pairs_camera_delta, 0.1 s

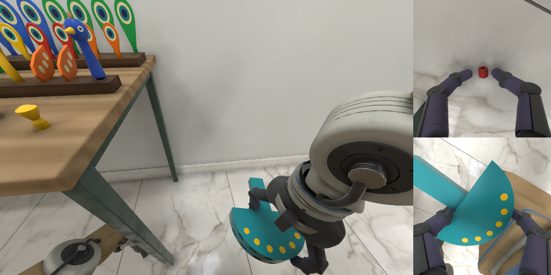R 127 180 263, 0 75 66, 53 56 -63, 80, tips 0 -49 146, 0 48 146. L -301 533 678, 0 75 66, -49 -58 65, 30, tips 0 23 146, 0 -23 147. Base. Head -7 41. Camera 866, 0 -75 -66

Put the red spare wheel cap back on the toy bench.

R: position x=+0 y=+0 z=+0 rotation rx=+0.1 ry=+0.0 rz=+0.0 grip=-15 thumb thumb_x=+0 thumb_y=+36 thumb_z=-7 index index_x=+0 index_y=-56 index_z=-19 | L: position x=-1 y=+0 z=+2 rotation rx=-0.2 ry=-0.1 rz=+0.1 grip=-1 thumb thumb_x=+0 thumb_y=+0 thumb_z=+0 index index_x=+0 index_y=+0 index_z=+0 | base forward=+0 left=+0 turn_left=+0.0 | head pan=-0.1 tilt=+0.0
